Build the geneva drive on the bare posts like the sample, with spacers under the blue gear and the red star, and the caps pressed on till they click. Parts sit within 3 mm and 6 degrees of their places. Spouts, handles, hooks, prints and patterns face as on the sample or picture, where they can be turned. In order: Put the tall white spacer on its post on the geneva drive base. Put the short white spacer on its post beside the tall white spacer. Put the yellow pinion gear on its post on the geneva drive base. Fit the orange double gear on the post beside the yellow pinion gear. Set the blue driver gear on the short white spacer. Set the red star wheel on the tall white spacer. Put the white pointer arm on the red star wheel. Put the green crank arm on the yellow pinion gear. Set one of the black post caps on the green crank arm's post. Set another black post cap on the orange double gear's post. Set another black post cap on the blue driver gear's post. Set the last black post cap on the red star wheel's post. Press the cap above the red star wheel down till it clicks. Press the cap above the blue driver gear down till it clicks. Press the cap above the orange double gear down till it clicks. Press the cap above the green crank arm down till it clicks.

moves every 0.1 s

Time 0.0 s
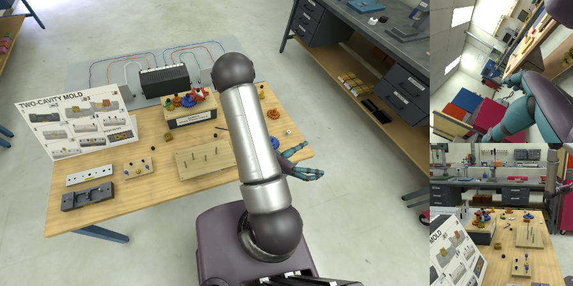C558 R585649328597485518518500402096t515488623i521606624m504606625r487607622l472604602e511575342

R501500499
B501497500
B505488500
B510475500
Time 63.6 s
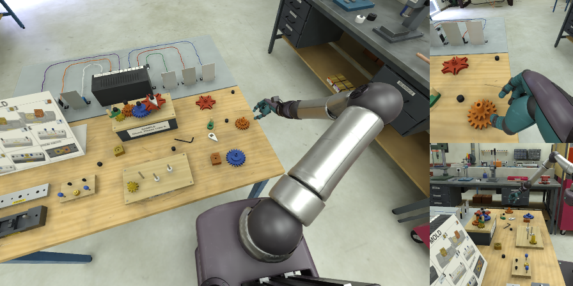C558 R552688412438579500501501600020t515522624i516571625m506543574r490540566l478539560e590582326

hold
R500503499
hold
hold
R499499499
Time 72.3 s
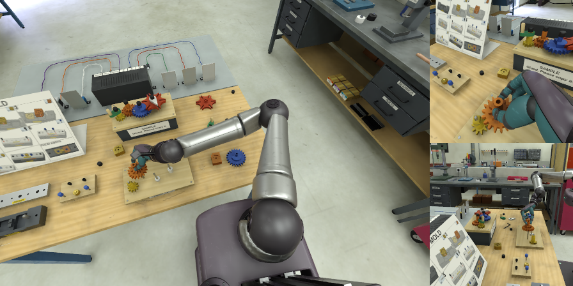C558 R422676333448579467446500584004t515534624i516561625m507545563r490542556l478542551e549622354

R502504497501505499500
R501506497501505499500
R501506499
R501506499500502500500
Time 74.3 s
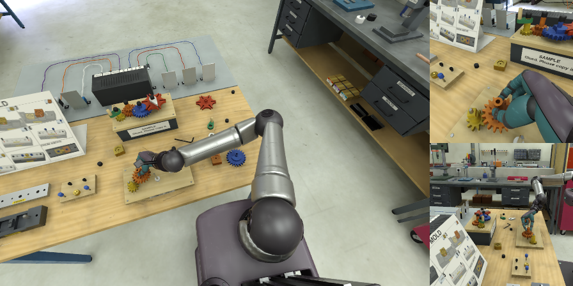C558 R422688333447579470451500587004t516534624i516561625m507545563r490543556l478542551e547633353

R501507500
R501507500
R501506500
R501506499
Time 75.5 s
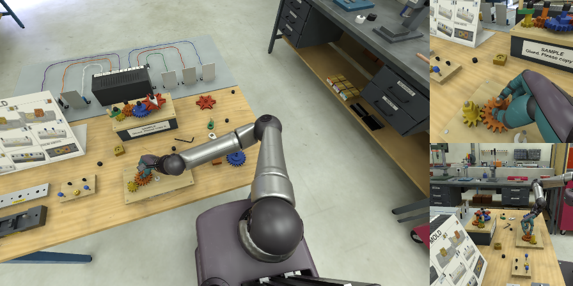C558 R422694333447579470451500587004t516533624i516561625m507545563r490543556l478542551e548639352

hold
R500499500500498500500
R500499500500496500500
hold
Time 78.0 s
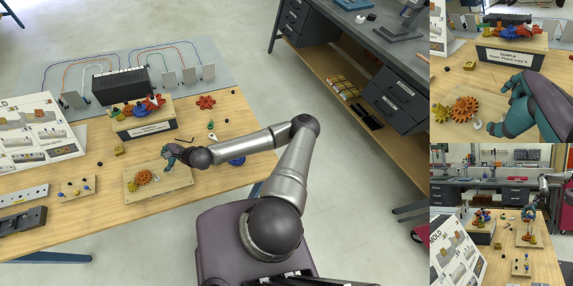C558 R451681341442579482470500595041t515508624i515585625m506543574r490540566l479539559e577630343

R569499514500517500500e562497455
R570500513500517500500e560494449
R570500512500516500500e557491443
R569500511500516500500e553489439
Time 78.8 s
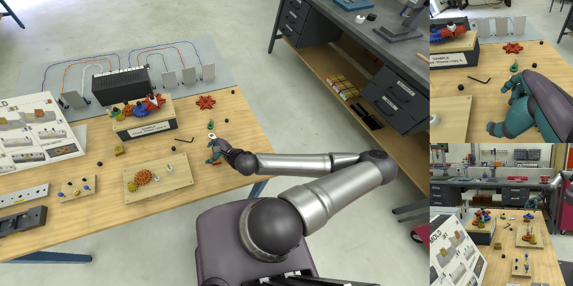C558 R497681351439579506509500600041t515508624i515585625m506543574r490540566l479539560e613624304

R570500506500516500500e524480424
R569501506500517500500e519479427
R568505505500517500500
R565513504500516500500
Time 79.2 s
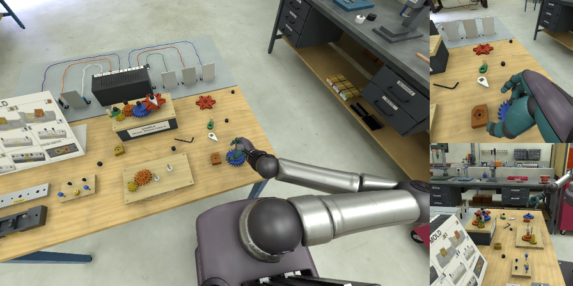C558 R520681354441579518528500596041t515508624i515585625m506543574r490540566l479539560e620616280

R556522503500513500500e502508444
R542529502500510500500
R525528501500506500500
R512522500
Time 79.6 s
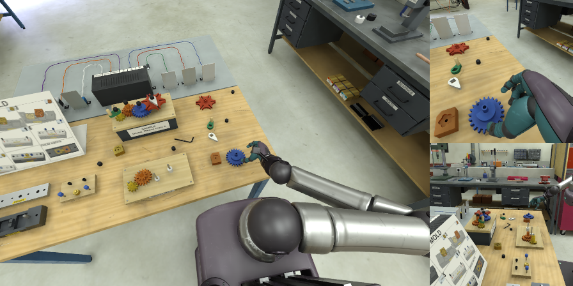C558 R536690356443579525540500592041t515508624i515585625m506543574r490540566l479539560e621621264

R504513500
hold
hold
hold
hold
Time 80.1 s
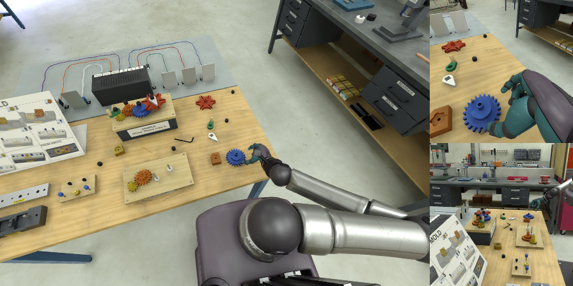C558 R537693356444579525541500591041t515508624i515585625m506543574r490540566l479539560e620624263

hold
hold
R498500500
hold
hold
R499500500
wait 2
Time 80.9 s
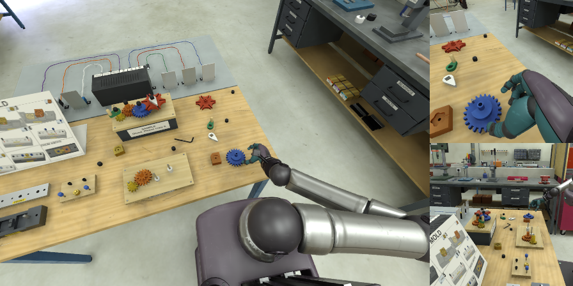C558 R537693356444579525541500591041t515508624i515585625m506543574r490540566l479539560e620624264

R495503502
R490507504
R483514508
R478519510
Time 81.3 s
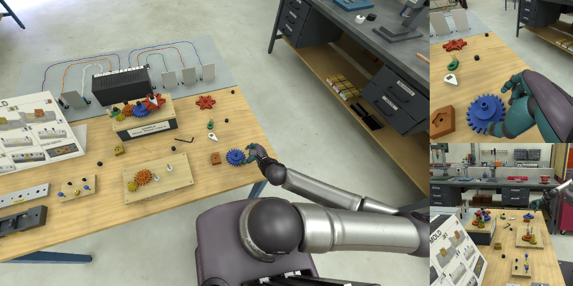C558 R534696357444579525541500591041t515508624i515585625m506543574r490540566l479539560e620628267

R477522510
R480522509e490537518
R485517506e492528511
R491511503
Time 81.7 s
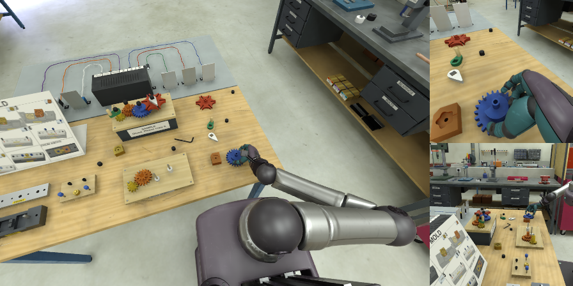C558 R527703360444579525541500591041t515508624i515585625m506543574r490540566l479539560e618639273

hold
hold
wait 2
Rt500512500i500488500
hold
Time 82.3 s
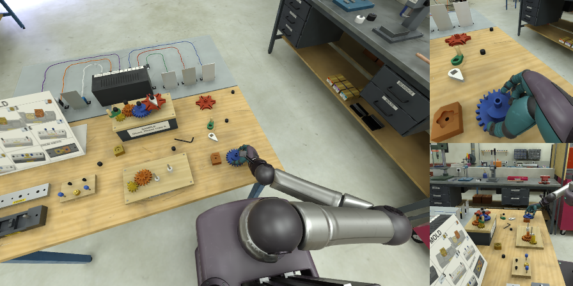C558 R527704360444579525541500591038t515510624i515583626m506543574r490540566l479539560e617641273

Rt500511500i500488500
Rt500499500i500498500
Rt500505499i501492499m500500499r500500498l500500498
Rt501512498i502486497m501500497r500500497
R499498500t501515498i502485497l501500497
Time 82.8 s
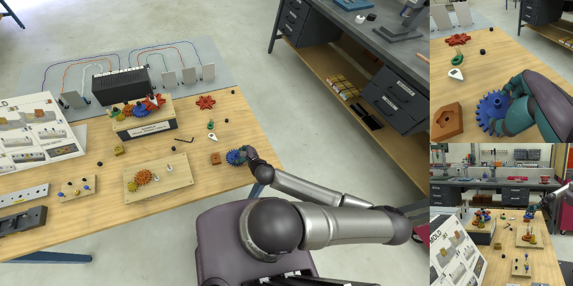C558 R527704360444579525541500591029t515516624i515575625m506543572r490540564l478539558e617641273

R499494500t501517497i502483497m500500497r500500497
R498485500m500500497r500500497l501501497
R495472498500499500500m500500497
R487459496500494500500m500500497r500500497l500500498e507464517
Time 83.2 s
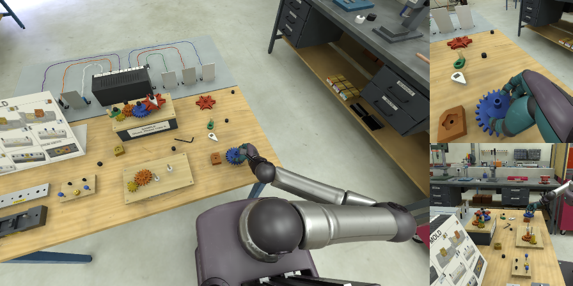C558 R526698360444579525541500591028t515516624i515575625m507543568r490540561l479540555e618638275

R474450492500488500500m500500497l500500498e505455527
R462449489500482500500m500500497r500501497l500500498e503447536
R454453487500479500500e499447542
R451463486500477500500m500501498r500501498l500501498e493455545
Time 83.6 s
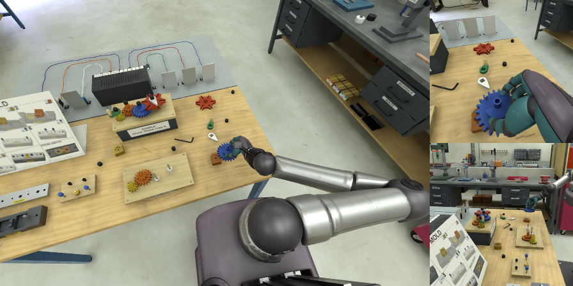C558 R514682356440579513522500598028t515516624i515575625m507543565r490541558l479540553e619622286

R450476485500477500500
R449487485500477500500
R449495485500477500500m500501499r500501499l500501499
R449498486500476500500e478488550
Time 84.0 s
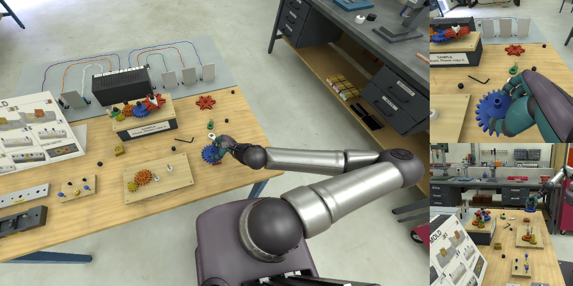C558 R497677351439579497495500600029t515516624i515575625m506545563r490542556l478541551e614612302

R450499486500476500500e475489549
R449499486500477501500e471488550
R449499485500477501500e465484551
R449500485500477500500
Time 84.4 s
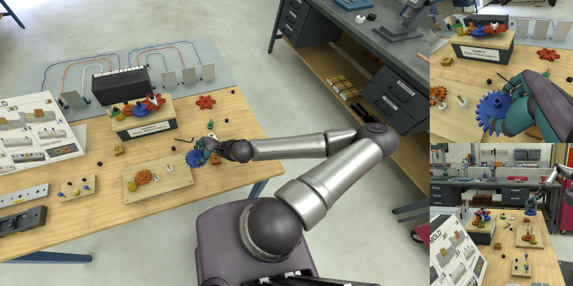C558 R480677345442579480468500595029t515516624i515575625m506545563r490542556l478542551e605608319

R449500485501477500500
R449499485500477500500
R449499485500477500500
R448499485500477500500
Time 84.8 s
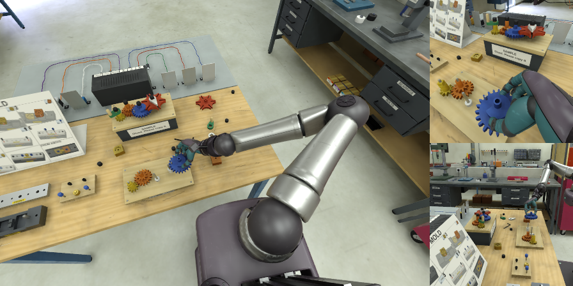C558 R463677340450579465444501583029t515516624i515575625m506545563r490542556l478542551e588599335

R448499484500477501500
R448499484500477501500t502516498r499501499
R449499484500477500500
R453500486500478500500
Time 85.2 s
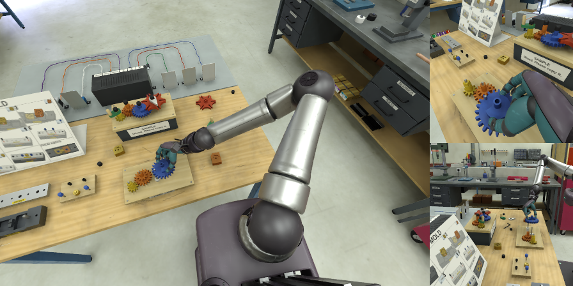C558 R446678334460579453424501565029t515516625i515575625m506545563r490543556l478542551e564588346

R459502488500481500500
R471505491501487501500
R484507494501493500500
R495507497
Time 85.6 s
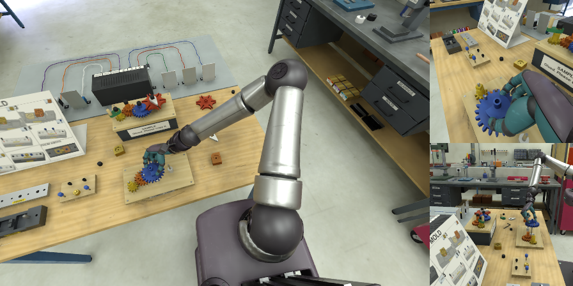C558 R438680331468579448415500553029t516516625i515575625m506545563r490543556l478542551e546583349

R500504499500499500500
hold
hold
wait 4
R502498499
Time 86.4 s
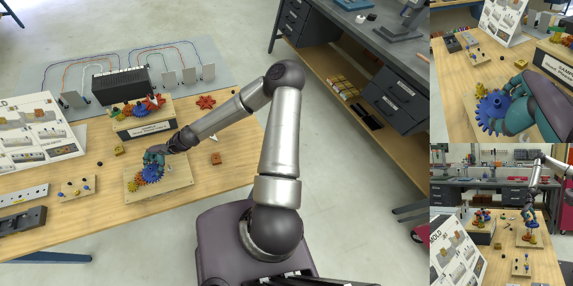C558 R437680331468579448415500552029t516516625i515575625m506545563r490543556l478542551e545584349

hold
hold
R501499499
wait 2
R501500499
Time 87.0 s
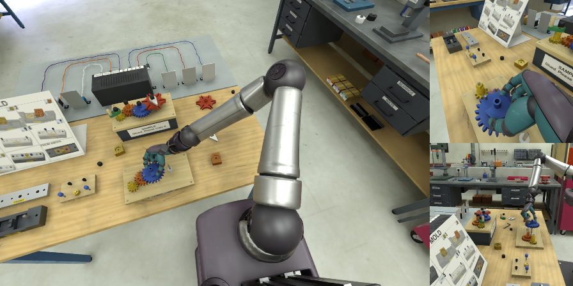C558 R438680331468579448415500552029t516516625i515575625m506545563r490543556l478542551e546583349

R501503500501500500500
R501505500501499500500
R501506500
R500506499
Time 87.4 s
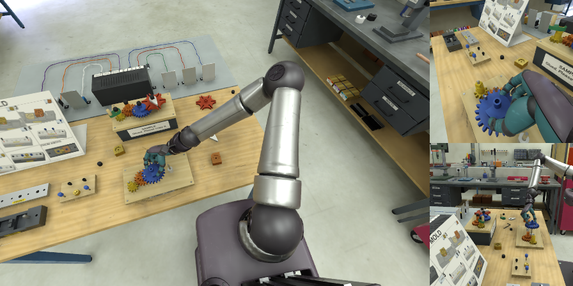C558 R438682331469579448414500552029t516516625i515575625m506545563r490543556l478542551e545585349

R501506499
R501506500
R501506500
R501506500
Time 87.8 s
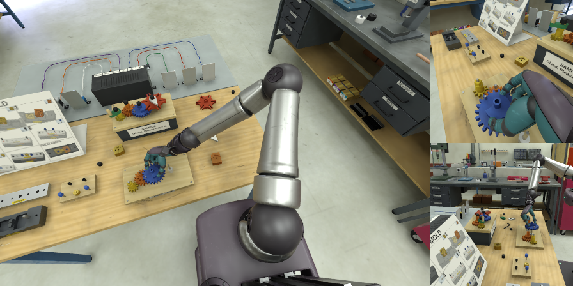C558 R437684331469579448414500552029t516516625i515575625m506545563r490543556l478542551e546587350

R501507499
R501506499
R501506499
R501506499
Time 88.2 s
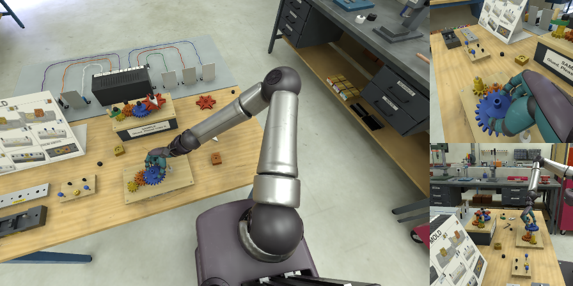C558 R437687331469579448414500552029t516516625i515575625m506545563r490543556l478542551e546590351

R501506499
R501506499
R501506499
R501507499
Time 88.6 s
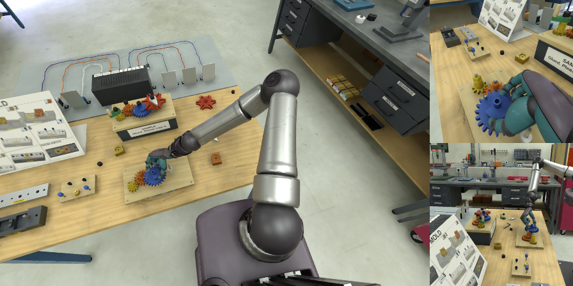C558 R437689331469579448414500552029t516516625i515575625m506545563r490543556l478542551e546593352

R501507500
R501506500
R501506500
R501506499
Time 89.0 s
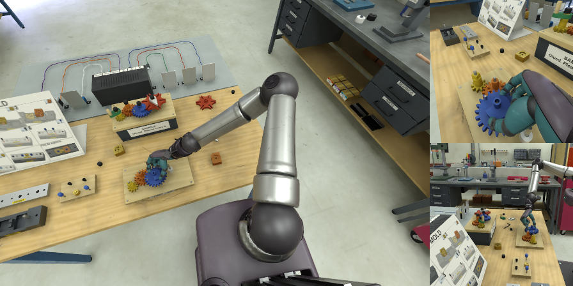C558 R438692332469579448414500552029t516516625i515575625m506545563r490543556l478542551e546596353

R501506499
R501506499
R501506499
R501506499
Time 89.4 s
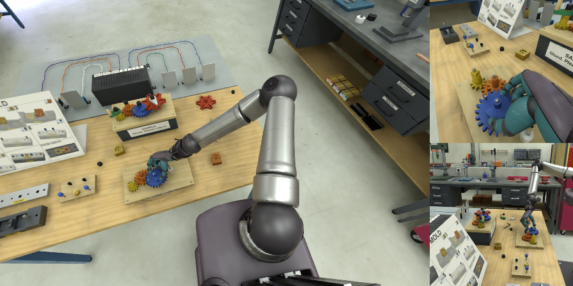C558 R438694331469579448414500552029t516516625i515575625m506545563r490543556l478542551e546598353

R500506499
R500505499
hold
R501501499
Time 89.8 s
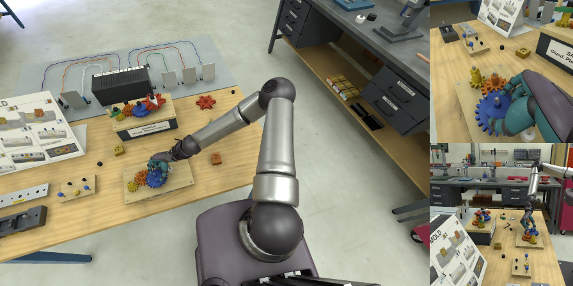C558 R437696331469579448414500552029t516516625i515575625m506545563r490543556l478542551e546601354

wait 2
Rt501510499i501490499
R501498499t500502500i500498500
Rt500498500i500502500
R501497499t500496500i500504500
R501495500t500493500i500508500m500499502r500499501l500499501
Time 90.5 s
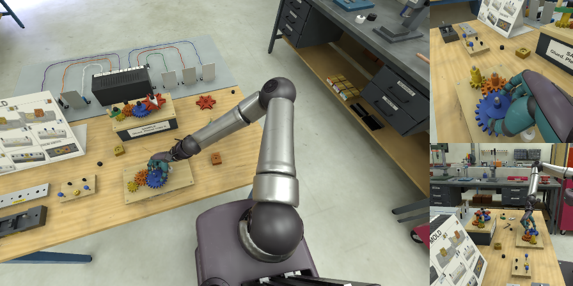C558 R438695331469579448414500552033t516513625i515578626m506545563r490543556l478542551e547600354

R501490500t499482499i500519499m500499505r500499502
R501478500t500481500i500523499m500498507r500500505l501498505
R502466502500501500500t500485499i500516499m500499507r500499504l501499504
R507463512500503500500m500500506r500499507l501499506
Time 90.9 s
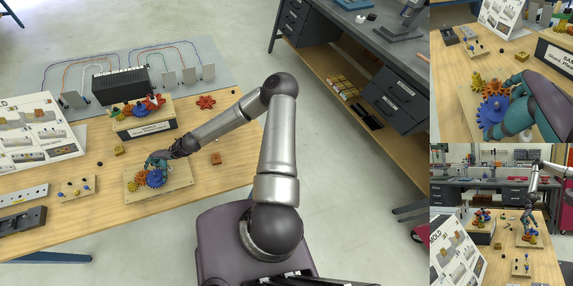C558 R438690332468579448415500552064t515493625i515602625m506543570r490542560l478540555e546594352

R514468525500506500500
R522480539500509500500r500499504l501499504e513470487
R528490550500511500500r500500502
R531496557500512501500m500500501r500500501l500500501
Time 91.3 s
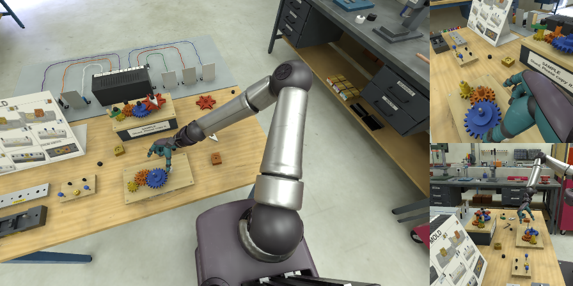C558 R443682343464579451419500559066t515492624i515602625m506544574r490540565l479539559e550583348

R532498560500513501500
R532499560500514500500
R533499560500514500500
R533499560500514500500
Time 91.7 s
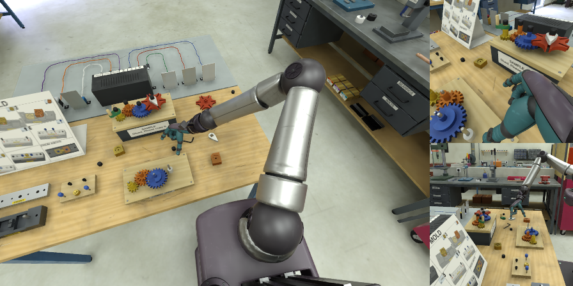C558 R453681364457579457430500571066t515492624i515602625m506544574r490541566l478539560e556581346

R533499560500513500500
R532499560500513500500
R532499560500513500500
R532500560500514500500
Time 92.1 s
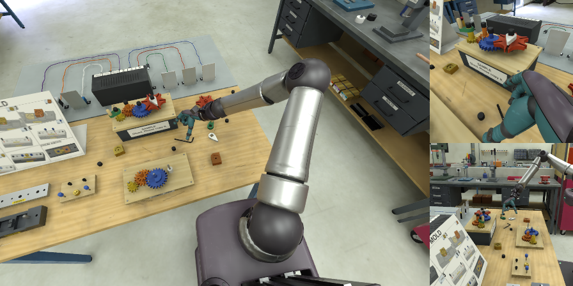C558 R463681384451579464441500581066t515492624i515602625m506544574r490541566l478539560e557580345

R531500560501514500500e495503503
R531499560501514500500e493504504
R531499560501514500500
R532499560500514500500
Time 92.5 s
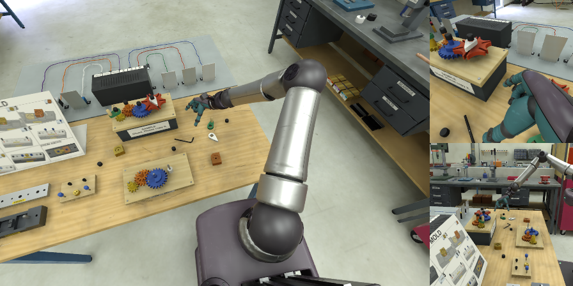C558 R473681405445579472455500589066t515492624i515602625m506544574r490541566l478539560e556581346

R532499559500514500500
R531499559500514500500
R531499559500514500500
R531502559501513500500
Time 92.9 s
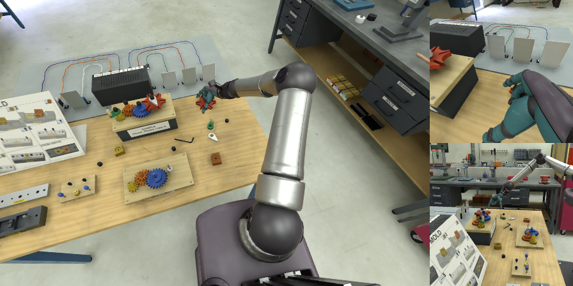C558 R483681426442579481470500595066t515492624i515602625m506544574r490541566l478539560e552585348

R531508559501513500500
R530518556501513500500
R527527552500512500500
R520532539500510500500
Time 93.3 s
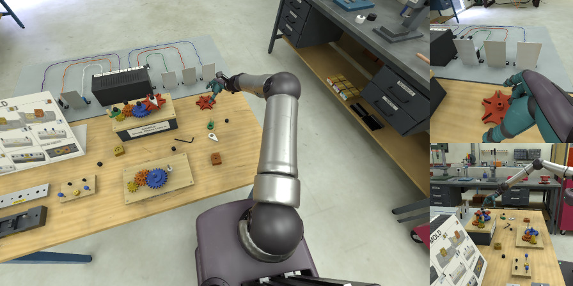C558 R493686446439579490484500599066t515492624i515602625m506544574r490541566l478539560e547597353

R514533526
R507525512501504500500
R504516505
R501507501
